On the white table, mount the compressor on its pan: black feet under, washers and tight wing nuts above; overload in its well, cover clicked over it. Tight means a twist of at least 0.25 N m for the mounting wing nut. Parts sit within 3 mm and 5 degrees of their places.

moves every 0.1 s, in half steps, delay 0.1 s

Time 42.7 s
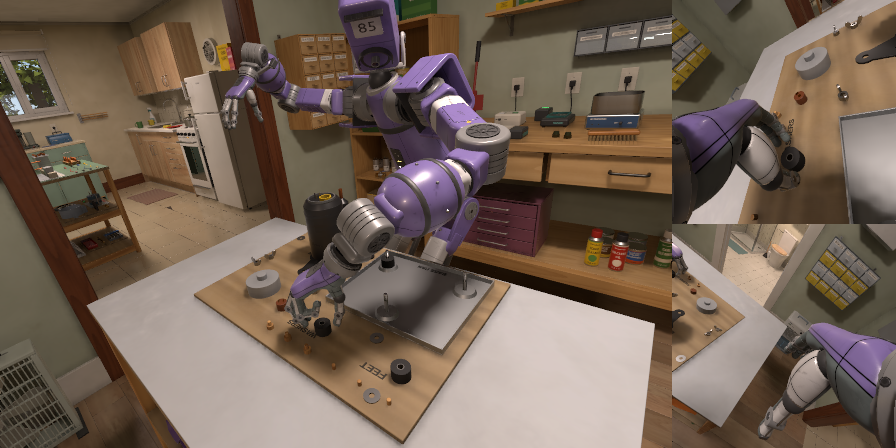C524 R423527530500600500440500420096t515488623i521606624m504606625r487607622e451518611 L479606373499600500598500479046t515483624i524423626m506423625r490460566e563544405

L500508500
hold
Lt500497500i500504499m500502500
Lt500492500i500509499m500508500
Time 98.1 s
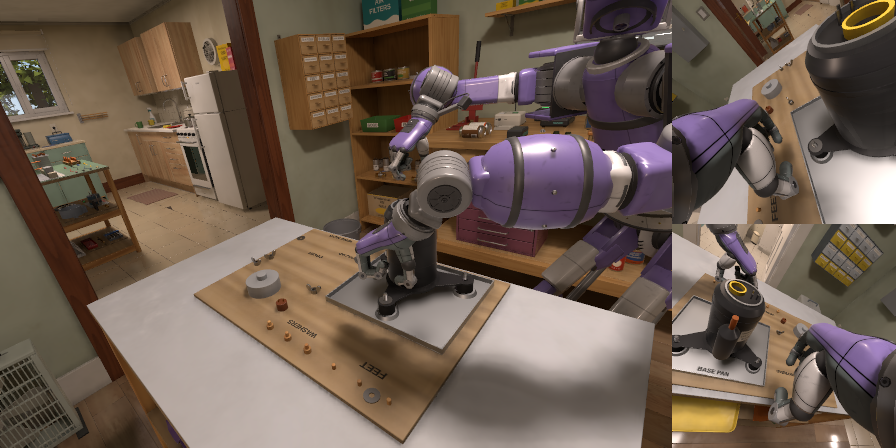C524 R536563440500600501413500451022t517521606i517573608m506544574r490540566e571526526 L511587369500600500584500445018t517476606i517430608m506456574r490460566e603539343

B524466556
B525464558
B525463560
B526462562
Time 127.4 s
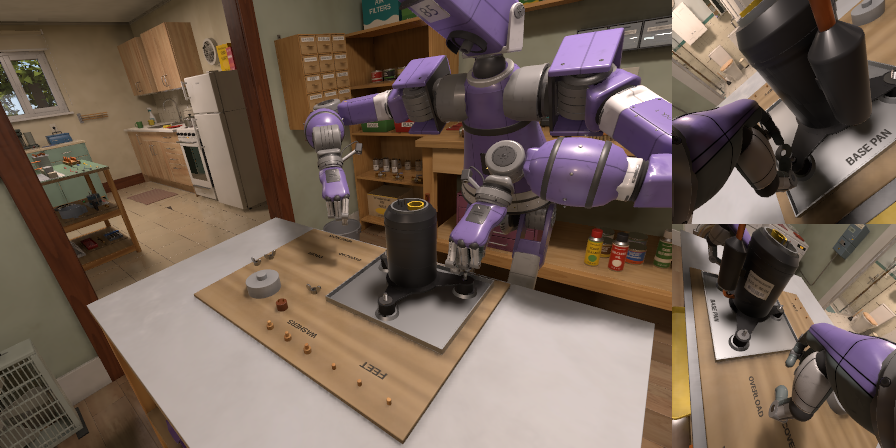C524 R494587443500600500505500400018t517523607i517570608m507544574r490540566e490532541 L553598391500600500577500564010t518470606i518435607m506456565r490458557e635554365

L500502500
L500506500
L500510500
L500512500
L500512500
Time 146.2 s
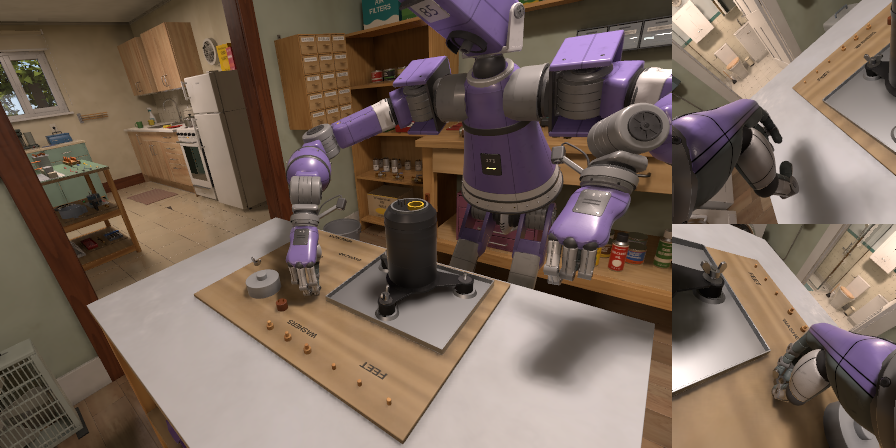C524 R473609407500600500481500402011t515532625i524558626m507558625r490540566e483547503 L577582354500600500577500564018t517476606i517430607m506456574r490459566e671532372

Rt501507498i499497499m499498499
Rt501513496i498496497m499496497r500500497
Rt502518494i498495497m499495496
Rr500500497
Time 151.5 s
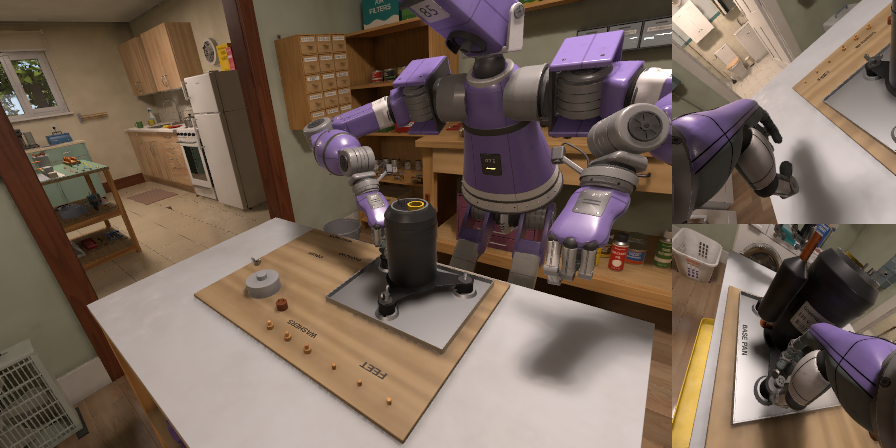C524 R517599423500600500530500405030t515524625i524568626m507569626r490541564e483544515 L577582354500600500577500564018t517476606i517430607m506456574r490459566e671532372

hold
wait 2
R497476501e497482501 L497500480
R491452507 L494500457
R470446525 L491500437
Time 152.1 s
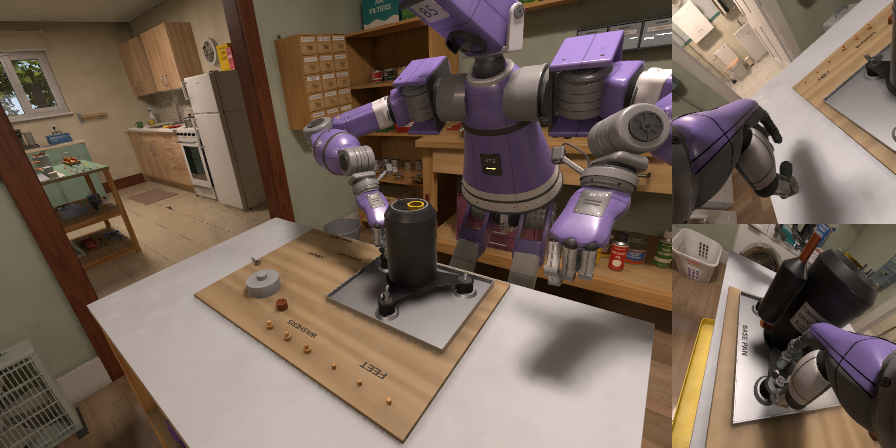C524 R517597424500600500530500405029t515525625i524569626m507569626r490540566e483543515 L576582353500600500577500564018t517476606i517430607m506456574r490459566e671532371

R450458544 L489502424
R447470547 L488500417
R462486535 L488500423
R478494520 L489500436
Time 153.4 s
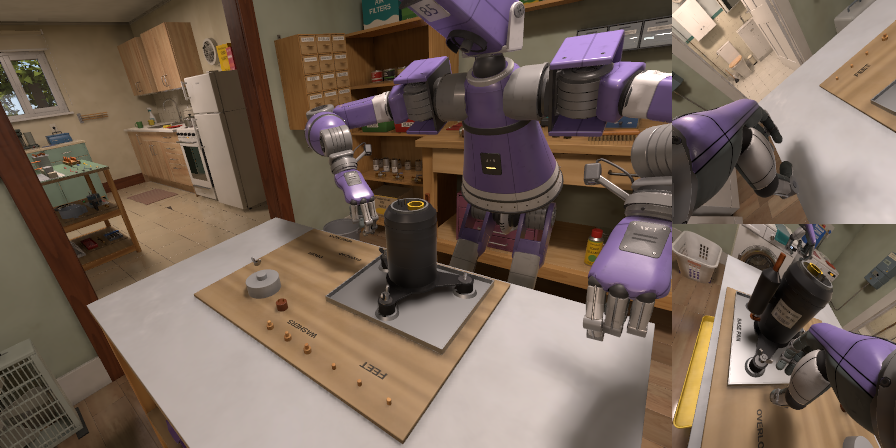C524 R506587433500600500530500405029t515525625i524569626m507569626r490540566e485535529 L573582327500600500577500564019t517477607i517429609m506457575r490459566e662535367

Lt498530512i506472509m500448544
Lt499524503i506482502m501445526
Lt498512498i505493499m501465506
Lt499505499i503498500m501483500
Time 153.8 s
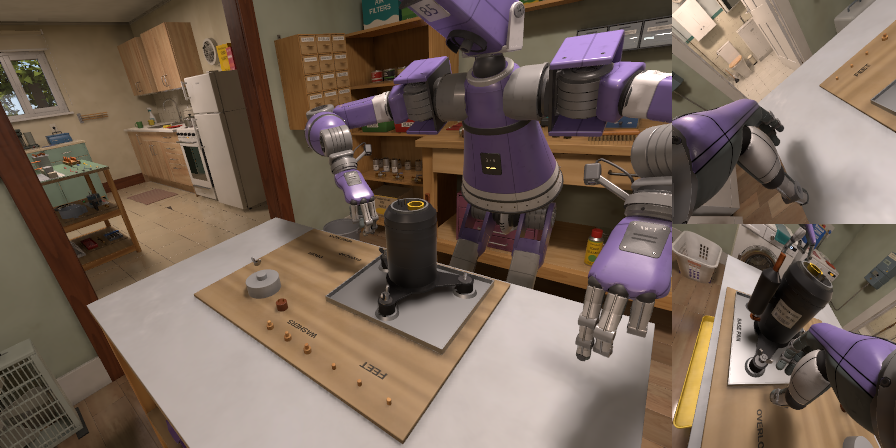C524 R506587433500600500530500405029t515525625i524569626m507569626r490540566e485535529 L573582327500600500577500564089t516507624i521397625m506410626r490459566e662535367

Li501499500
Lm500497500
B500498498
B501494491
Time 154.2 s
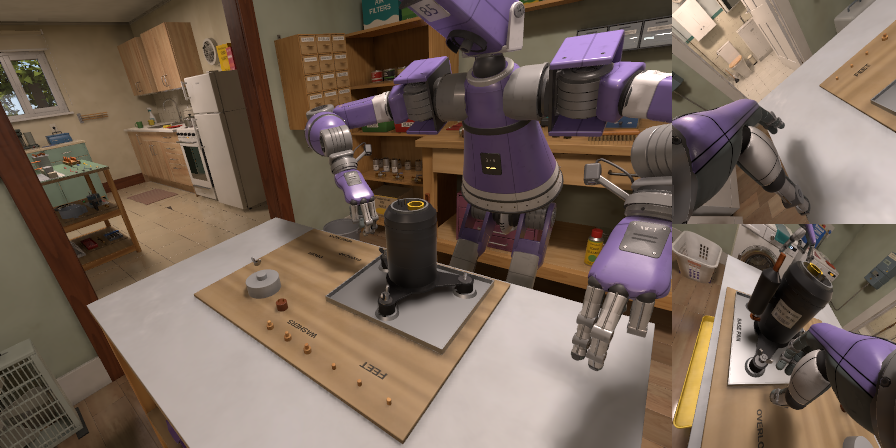C524 R506587433500600500530500405029t515525625i524569626m507569626r490540566e485535529 L573582327500600500577500564096t515512623i524394624m506394626r490459566e663535367

B502487482
B503480472
B504475465
B505471459
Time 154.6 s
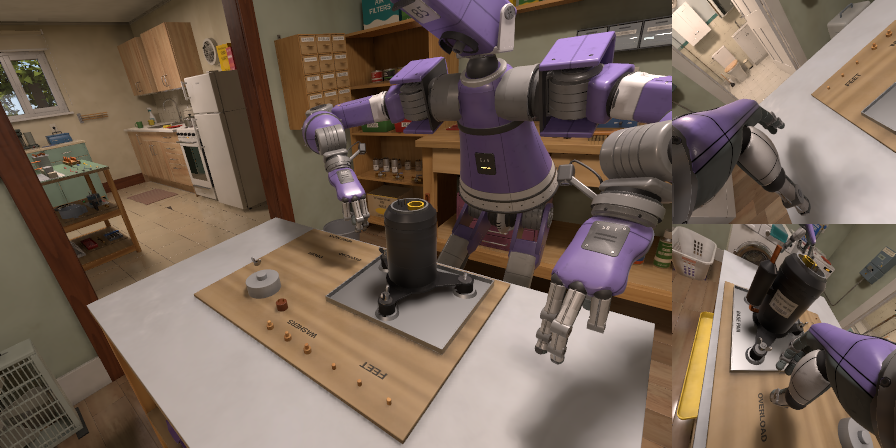C524 R500587441500600500526500403029t515525625i524569626m507569626r490540566e483535537 L561582332500600500580500560096t515512623i523394624m506394625r490459566e653535367

B505467453
B505465451
B504465452
B504466453
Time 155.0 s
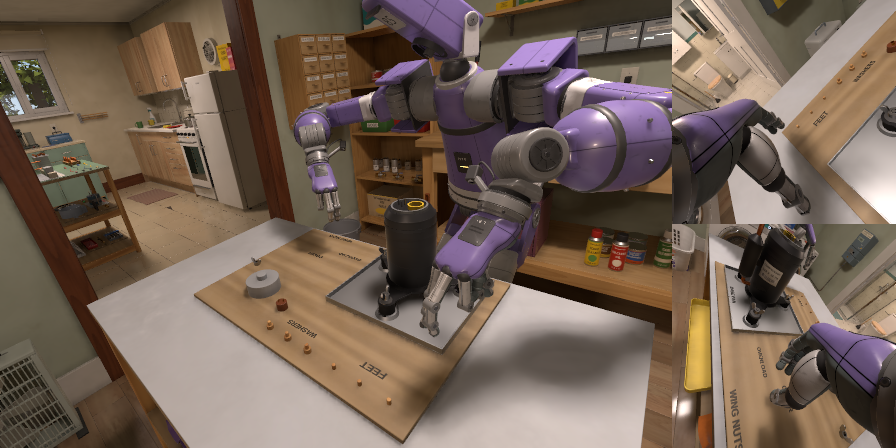C524 R484587463500600500513500401029t515525625i524569626m507569626r490540566e480535561 L530582347500600500587500549096t515512623i523394624m506394625r490459566e626535370

B504469456
B504473462
B504478469
B503485478
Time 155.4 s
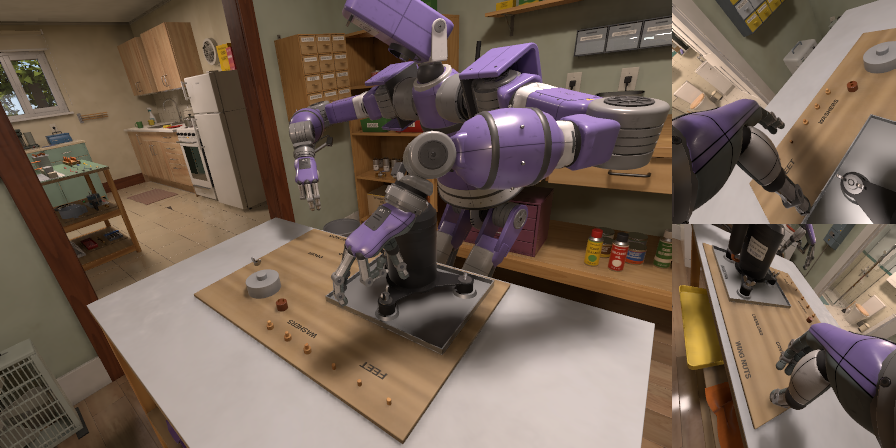C524 R471587487500600500500500400029t515525625i524569626m507569626r490540566e480535584 L502582366501600500593500538096t515512623i523394624m506394625r490459566e600535376

B501492487
hold
hold
hold
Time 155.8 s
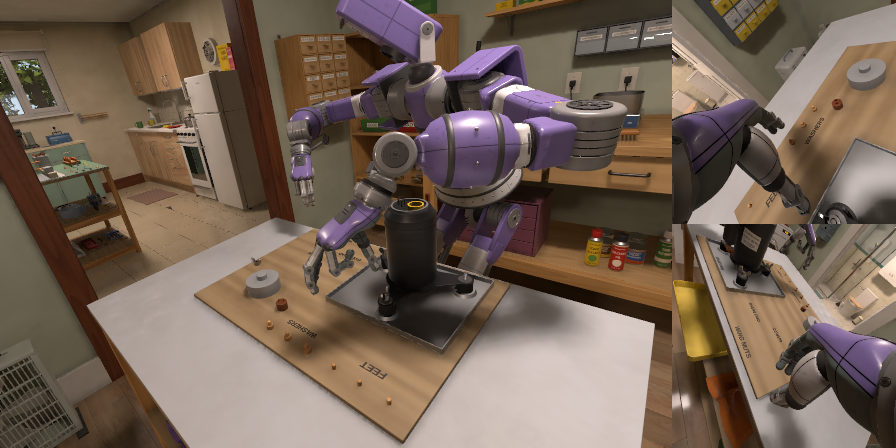C524 R468587496500600500495500400029t515525625i524569626m507569626r490540566e481535592 L493582373501600500594500533096t515512623i523394624m506394625r490459566e591535379

hold
hold
L500500500
hold
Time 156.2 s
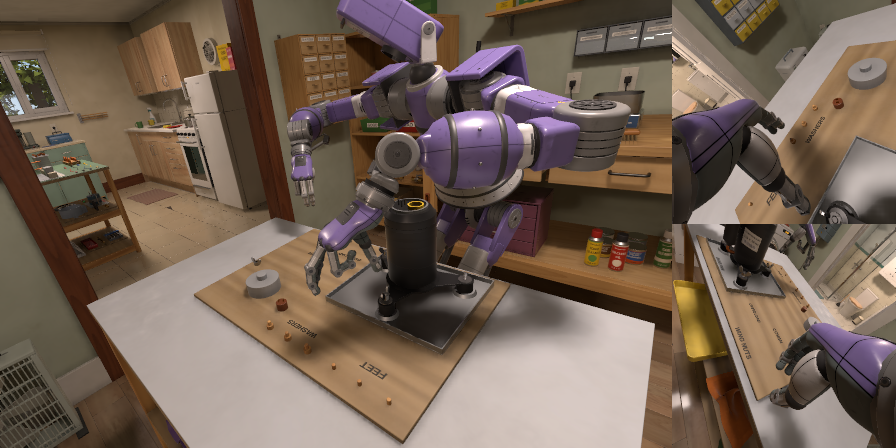C524 R468587495500600500495500400029t515525625i524569626m507569626r490540566e481535592 L494582373500600500594500533096t515512623i523394624m506394625r490459566e592535379

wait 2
E506500
E526500
E557500
E591500
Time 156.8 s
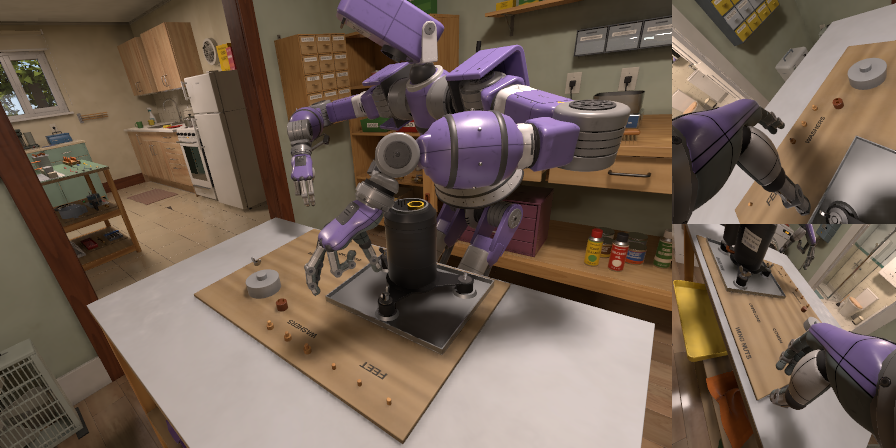C524 R468587495500600500495500400029t515525625i524569626m507569626r490540566e481535592 L494582373500600500594500533096t515512623i523394624m506394625r490459566e592535379

E620500
E640500
E645500
E636500
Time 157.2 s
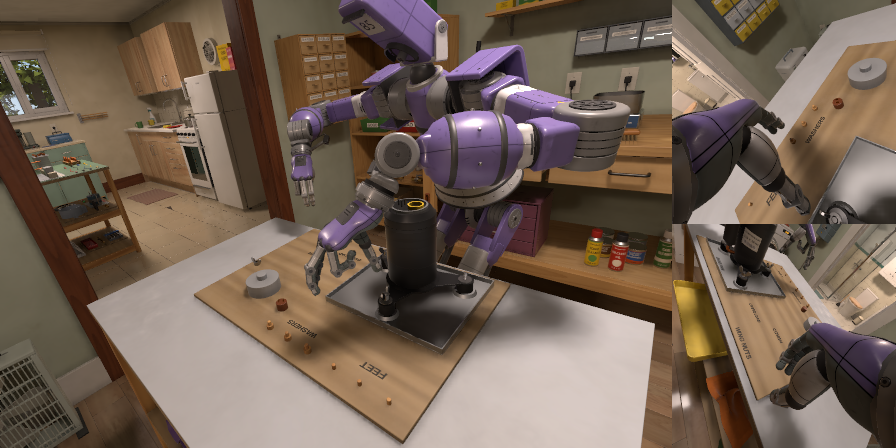C524 R468587495500600500495500400029t515525625i524569626m507569626r490540566e481535592 L494582373500600500594500533096t515512623i523394624m506394625r490459566e592535379

E615500
E582500
hold
hold
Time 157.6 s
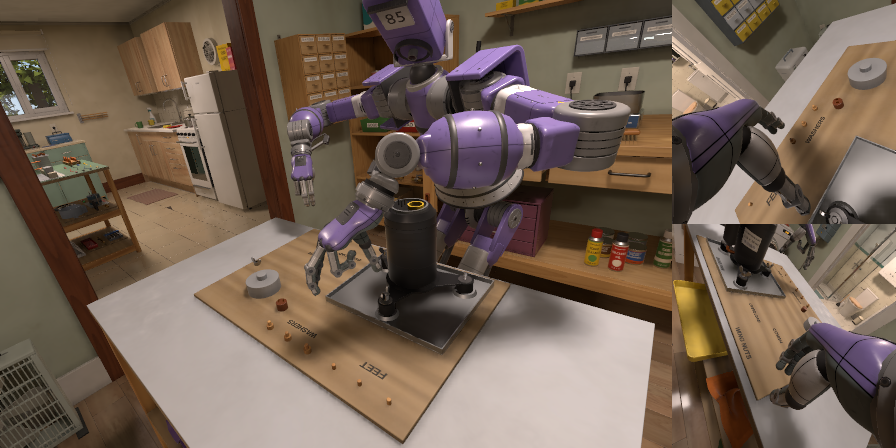C524 R468587495500600500495500400029t515525625i524569626m507569626r490540566e481535592 L494582373500600500594500533096t515512623i523394624m506394625r490459566e592535379

hold
hold
hold
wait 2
L483492514500498500500t500491501i500504501m500504500
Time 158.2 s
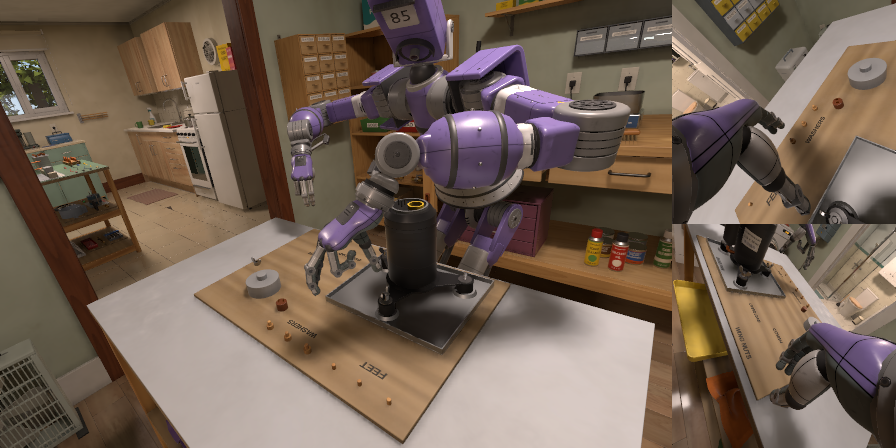C524 R468587495500600500495500400029t515525625i524569626m507569626r490540566e481535592 L494582373500600500594500533096t515512623i523394624m506394625r490459566e592535379

L463484532500494500500t500485501i500510501m500510500
L443476550500492500500t500485501i500512501m500512500
L434472559500492500500t499487500i500511500m500512500
L428466565500490500500t499487500i500511500m500512500
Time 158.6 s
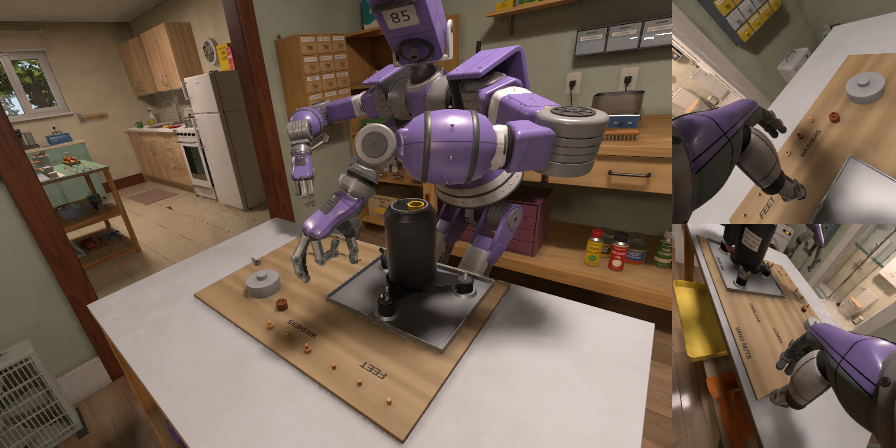C524 R468587495500600500495500400029t515525625i524569626m507569626r490540566e481535592 L485578380500600500593500537076t516497624i523406626m506405625r490459566e584536378

L427468563500490500500t500486500i500510500m500512500
L425466567500490500500t500486500i500510500m500512500e403492519
L425466567498490501500t500489500i500511500m500512500e406488525
L425466567498488501500t500497500i500511500m500512500e404486533
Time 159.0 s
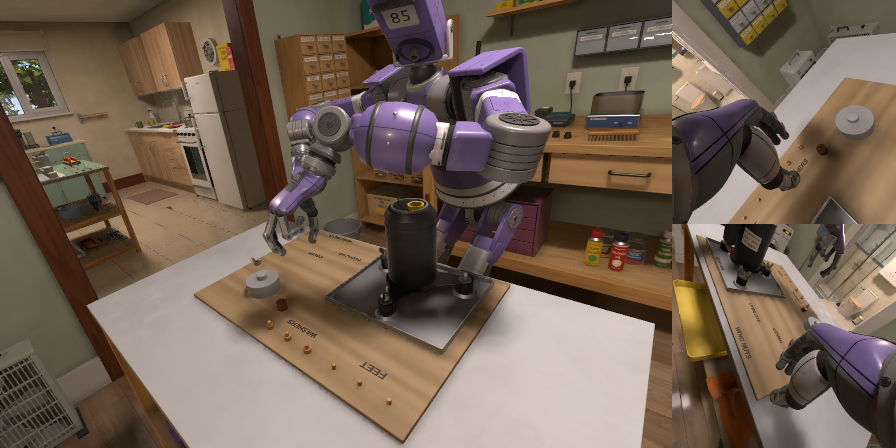C524 R468587495500600500495500400029t515525625i524569626m507569626r490540566e481535592 L470571394501600500590499544046t515480624i523419626m506420625r490459566e565536381

L427468566500488500500t500498500i500505500m500505500
L427470566500490500500t500498500i500506500m500505500
L428478567500490500500t501489498i500506499m500505499r500500499
L429490574499486503500t500499500i500503500m500502500r500501500
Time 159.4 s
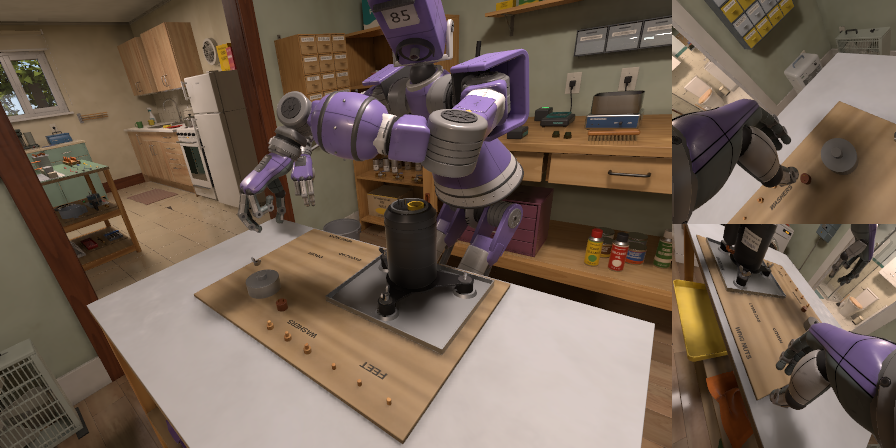C524 R468587495500600500495500400029t515525625i524569626m507569626r490540566e481535592 L454565408501600500586499552032t515476624i523429626m506429625r490459566e545534389

L436508574498482501500e423492563
L443530575500480500500r500500501
L451548573500480500500
L463566566499480503500
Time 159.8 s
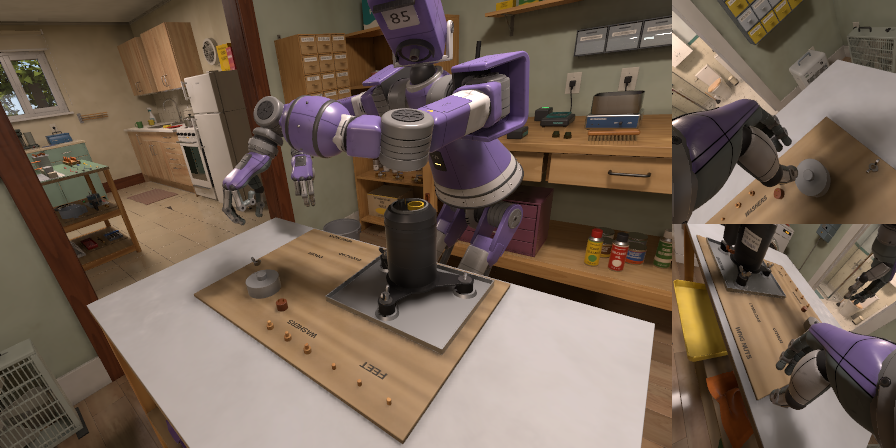C524 R468587495500600500495500400029t515525625i524569626m507569626r490540566e481535592 L440568424501600500578499563030t515476624i523431626m506431625r490460566e528532403

L472578561499480503500
L479582557500480500500
L481582556500480500500e470532565
L484582554498480501500e475530566
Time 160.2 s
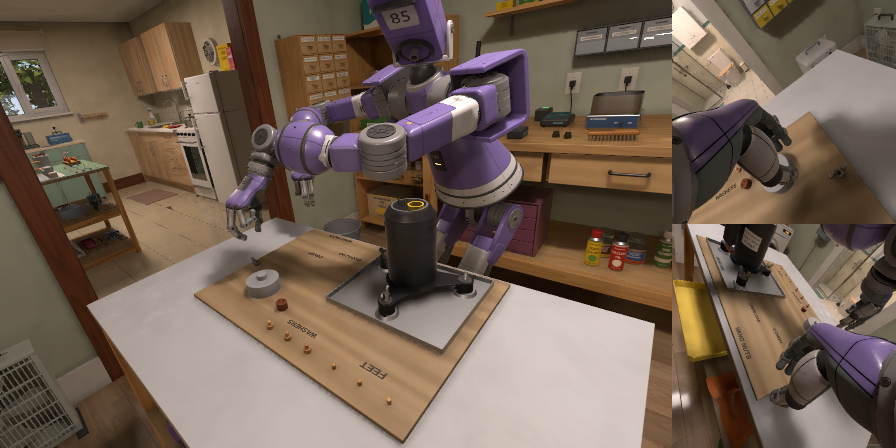C524 R468587495500600500495500400029t515525625i524569626m507569626r490540566e481535592 L435584437501600500568499574030t515476624i523431626m506431625r490460566e519540417

L486578549499482503500e479530564
L490560531501488502500e487520543
L494546515e492508523
L499524503e497500506
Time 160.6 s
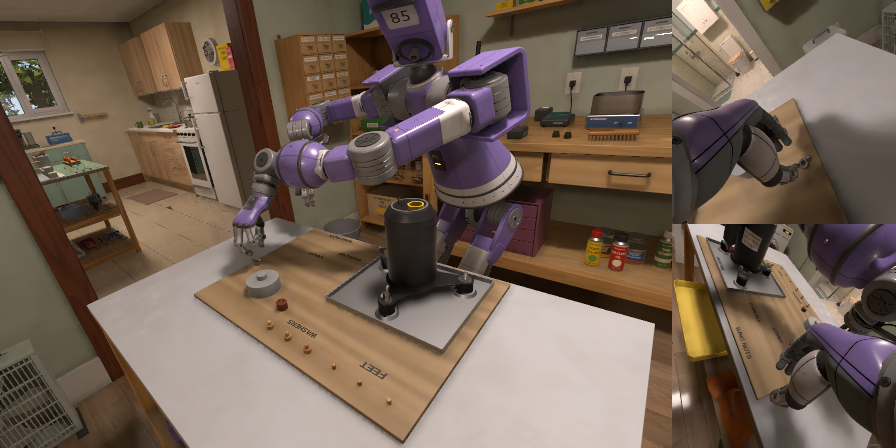C524 R468587495500600500495500400029t515525625i524569626m507569626r490540566e481535592 L432599445500600500559500581030t515476624i523431626m506431625r490460566e514545430

hold
hold
hold
L495516503
L491532505
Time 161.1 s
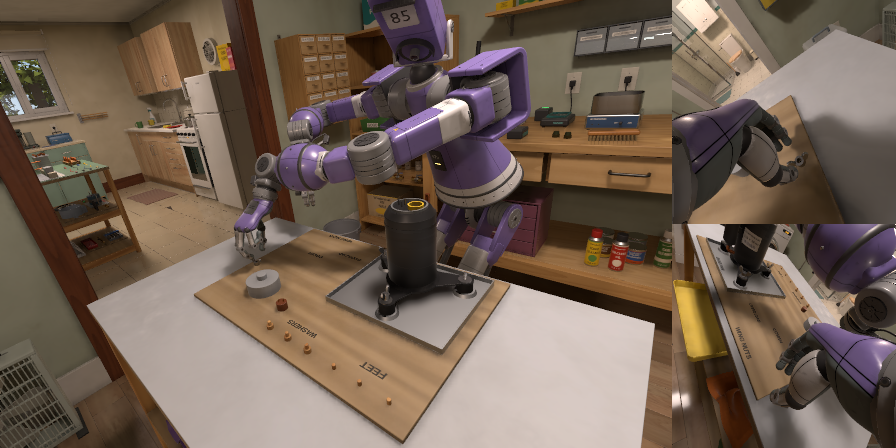C524 R468587495500600500495500400029t515525625i524569626m507569626r490540566e481535592 L432601446500600500559500581030t515476624i523431626m506431625r490460566e514545431

L493540504
L496534502
L500520500
hold
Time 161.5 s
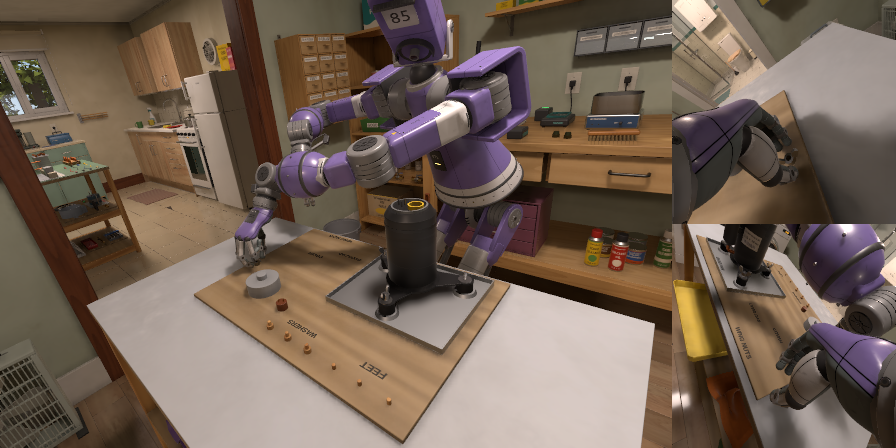C524 R468587495500600500495500400029t515525625i524569626m507569626r490540566e481535592 L431608446500600500559500581030t515476624i523431626m506431625r490460566e514549434

hold
Lt500496500i500504500m500503500
Lt500494500i500506500m500505500
Li500507500m500505500
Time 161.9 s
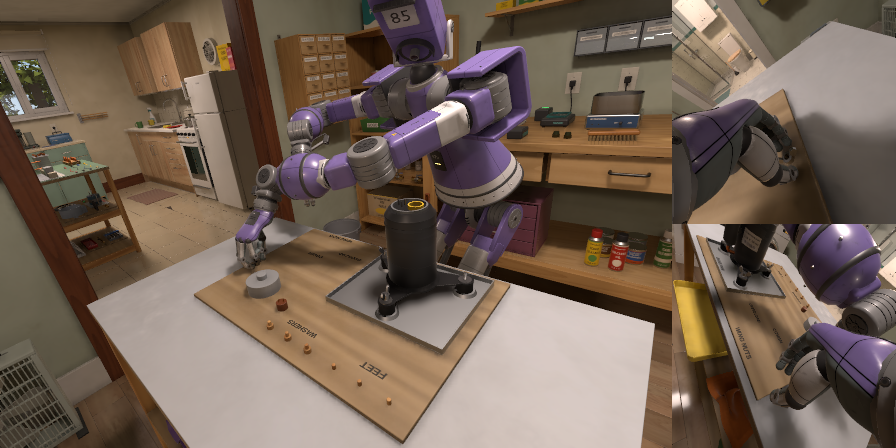C524 R468587495500600500495500400029t515525625i524569626m507569626r490540566e481535592 L431609446500600500559500581027t515474624i523432626m506432625r490460566e514549435

Lt500495500i500507500m500505500
Lt500496500i500507499m500505500
Lt500496500i500508499m500505500
Lt500495500i500507500m500505500
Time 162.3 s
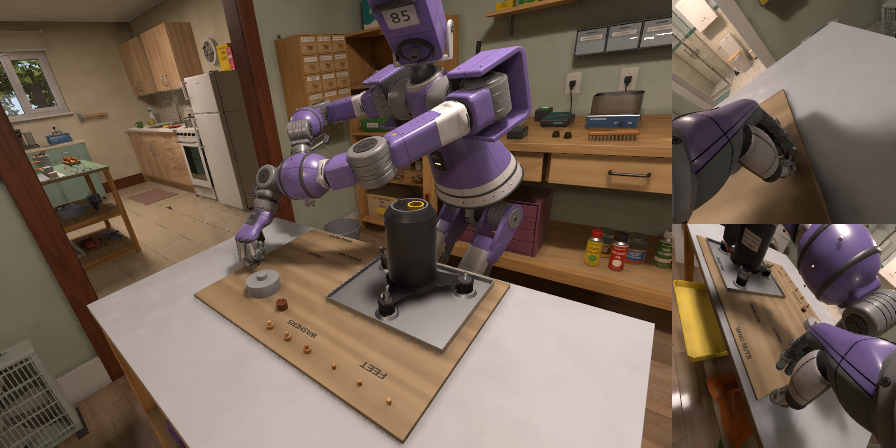C524 R468587495500600500495500400029t515525625i524569626m507569626r490540566e481535592 L431609446500600500559500581014t515468625i523440626m506439625r490460566e514549434

Lt500495500i500505500m500505500
Lt500500499i500500499m500505500
Lt501495499i499503499m500502499r500500499
Lt501489496i499506498m500503497r500500498
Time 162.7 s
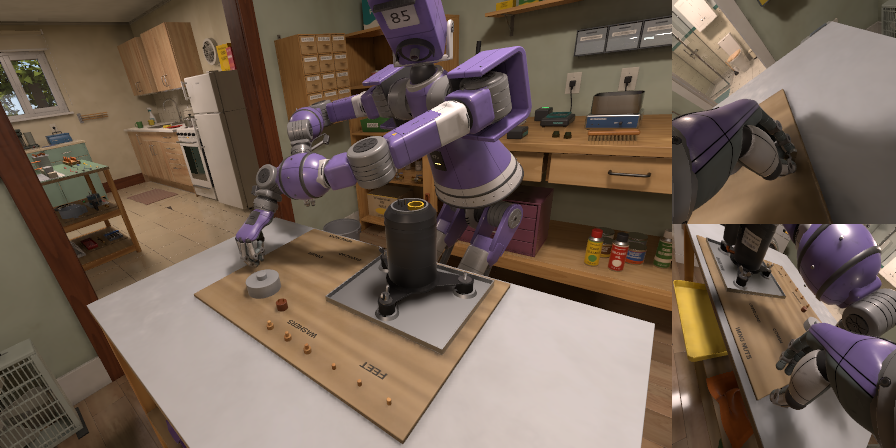C524 R468587495500600500495500400029t515525625i524569626m507569626r490540566e481535592 L431609446500600500559500581010t515468625i524443626m506443626r490460566e514549434

Lt502483495i499508498m500505497r500500497
Lt502483495m500506497r500500497
Lt502485495i498507497r500500497
Lr500500497
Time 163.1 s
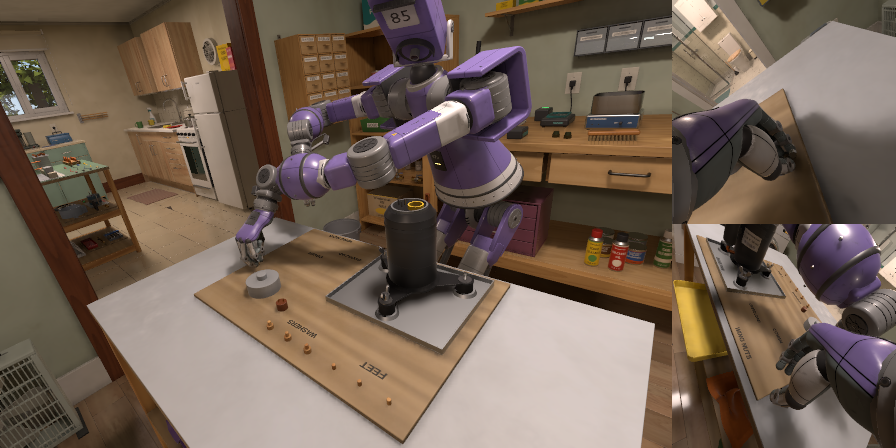C524 R468587495500600500495500400029t515525625i524569626m507569626r490540566e481535592 L431609446500600500559500581007t514465624i524445626m506442625r490460563e514549434

Lr500500497
Lm500507497r500500497
hold
Lr500499497
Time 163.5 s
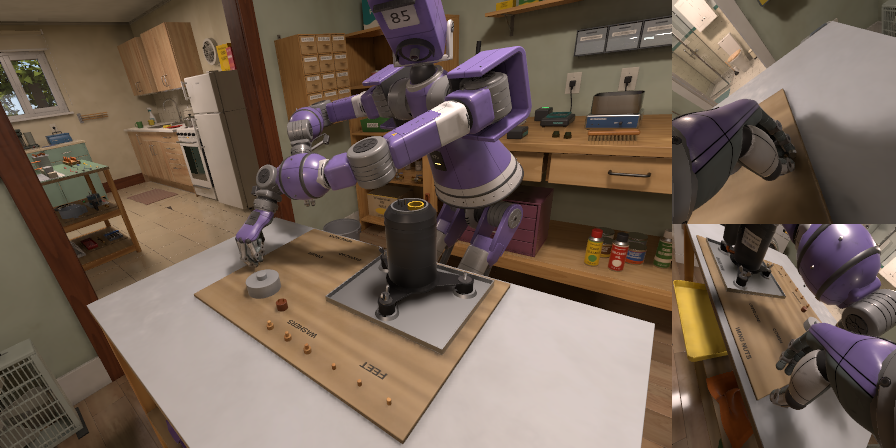C524 R468587495500600500495500400029t515525625i524569626m507569626r490540566e481535592 L431609446500600500559500581007t514465624i524445625m507442625r490460559e514549435

L500498500
L500482500
L500462500t503486496r500499499
L499438498500506500500
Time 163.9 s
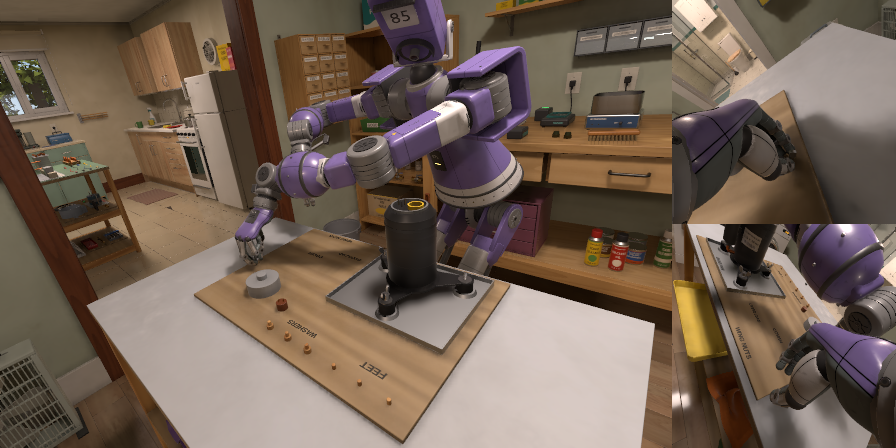C524 R468587495500600500495500400029t515525625i524569626m507569626r490540566e481535592 L431607447500600500559500581007t514465624i524445625m507442625r490459557e514549434

L500420500500512500500e499456469
L500412500500518500500
L500408500499524498500
L500410500499526498500
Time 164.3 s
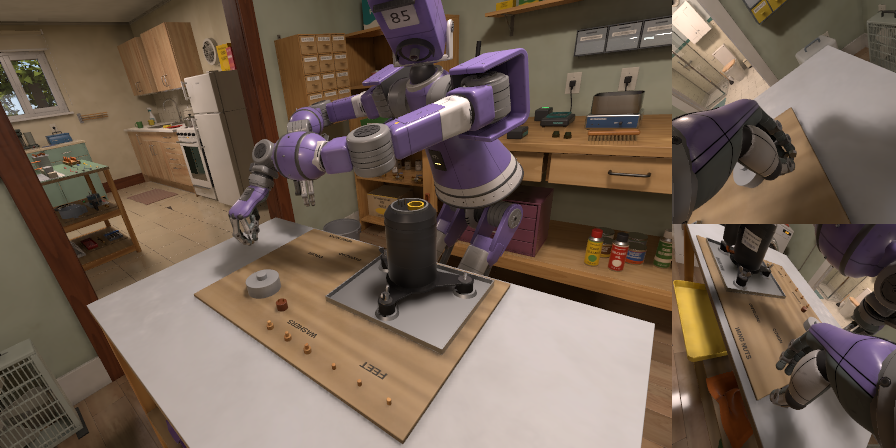C524 R468587495500600500495500400029t515525625i524569626m507569626r490540566e481535592 L431590446500600500567500574007t514465624i524445625m507442625r490458556e514541428

L500420500500524500500
L500436500500518500500
L500456500500512500500
L500478500500506500500
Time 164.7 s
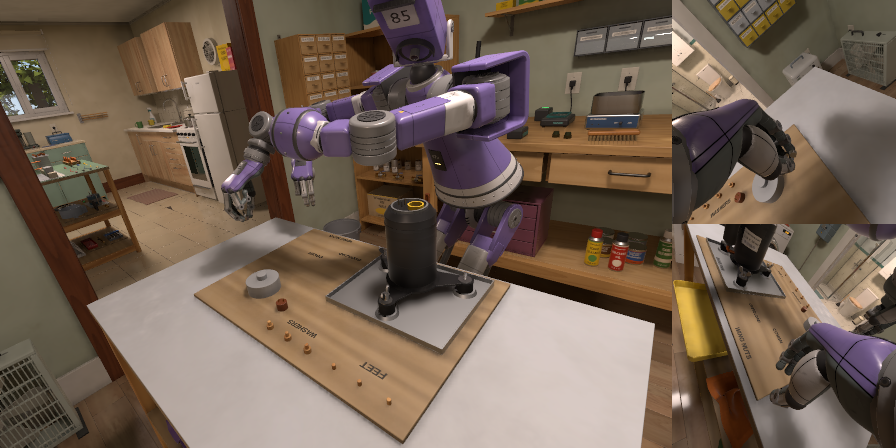C524 R468587495500600500495500400029t515525625i524569626m507569626r490540566e481535592 L431574447500600499578500563007t514465624i524445625m507442625r490458556e515533423

L499492498
hold
hold
hold
Lt504486495m499508496r499499499 B500504505
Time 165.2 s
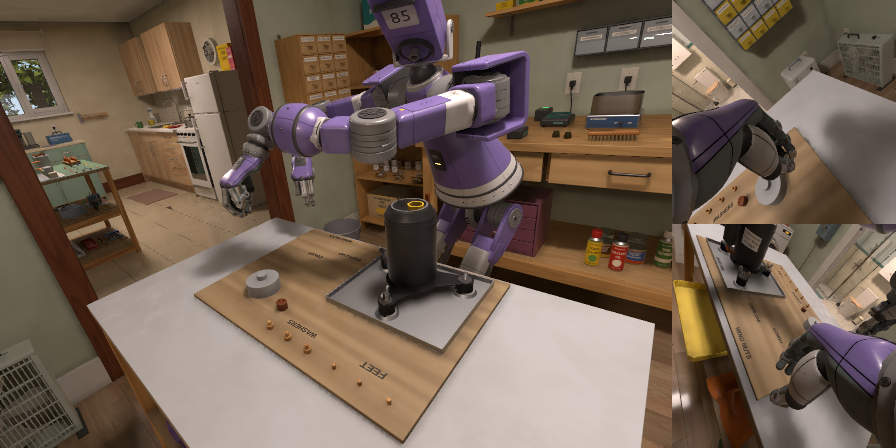C524 R468587495500600500495500400029t515525625i524569626m507569626r490540566e481535592 L431572446500600500579500561007t514465624i524445625m507442625r490458556e515532422

B500510515
B501517525
B501523534
B501529542
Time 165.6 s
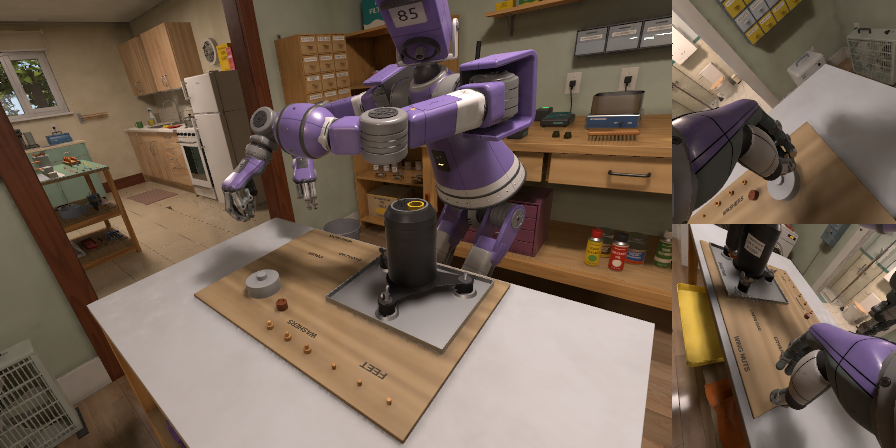C524 R471587485500600500501500400029t515525625i524569626m507569626r490540566e480535585 L436572435500600499576501565007t516465624i524444625m506443625r489457555e520532417

B500532547
B500534550
B500535551
B500533549
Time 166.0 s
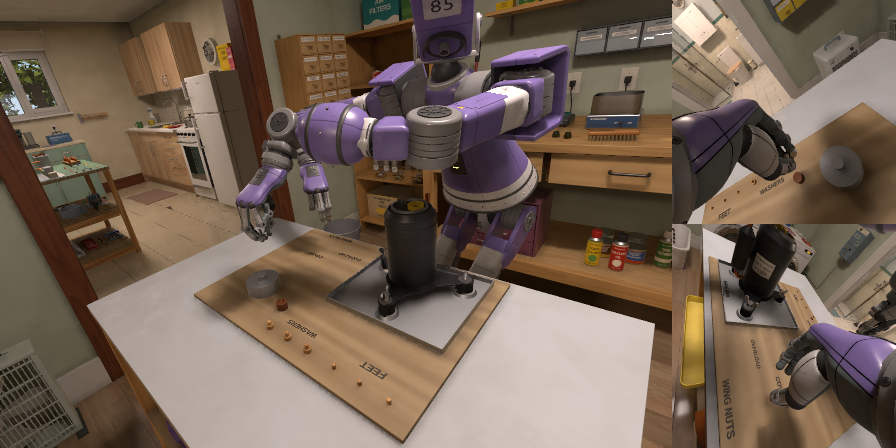C524 R482587458500600500515500401029t515525625i524569626m507569626r490540566e476535559 L454572403500600499566500575007t516465624i524444625m506443625r489457555e539532398

B501530545
B501527540
B500522532
B500515523
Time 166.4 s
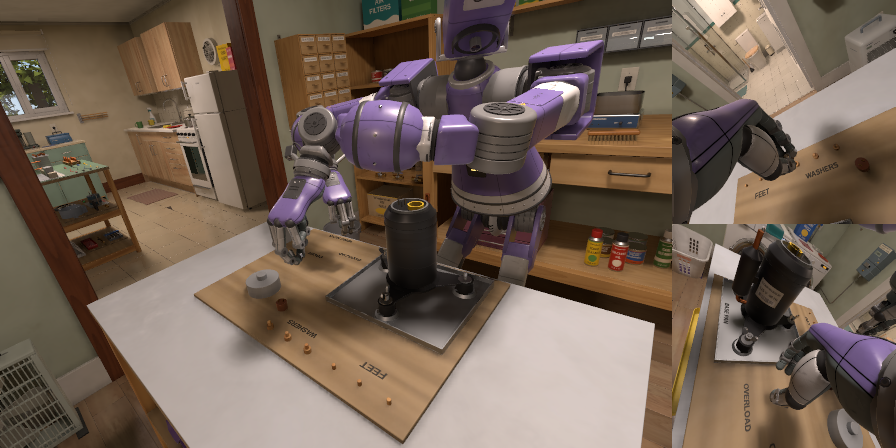C524 R495587435500600500527500404029t515525625i524569626m507569626r490540566e476535533 L474572377500600500556500583007t516465624i524444625m506443625r489457555e560532382

Lt501486495m499506497 B500508513
L497500505
hold
hold
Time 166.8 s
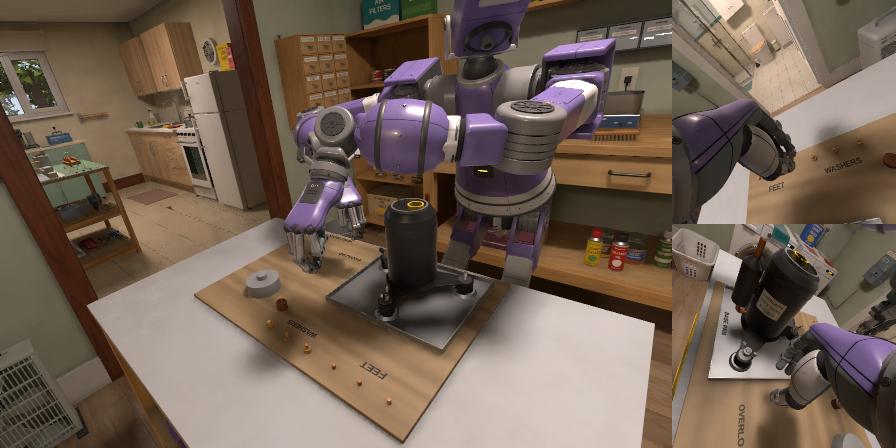C524 R499587429500600500530500405029t515525625i524569626m507569626r490540566e477535524 L480572371500600500553500585006t515465624i524445625m505443625r489457555e568532377

hold
hold
L525500504500514500500
L552498510500526500500
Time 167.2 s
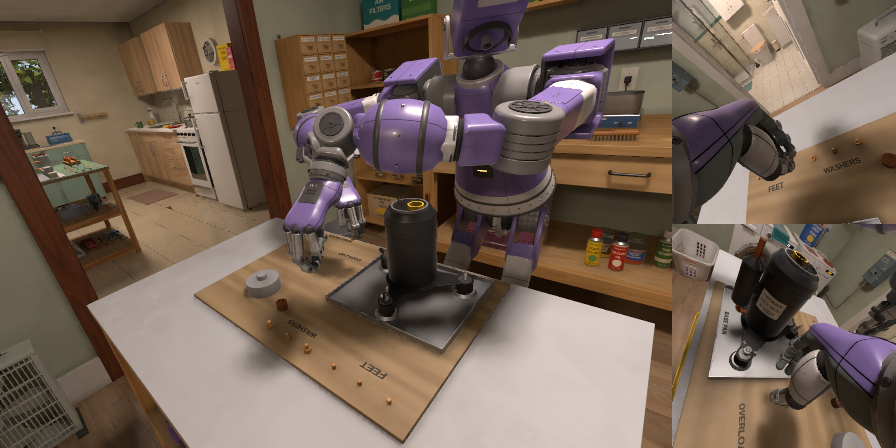C524 R499587430500600500530500405029t515525625i524569626m507569626r490540566e477535525 L480572371500600499554500584006t515465624i524445625m505443625r489457555e568532377

L570498510500534500500
L576498511502538500500
L575498513502538500500
L575498513502538498500e585502459
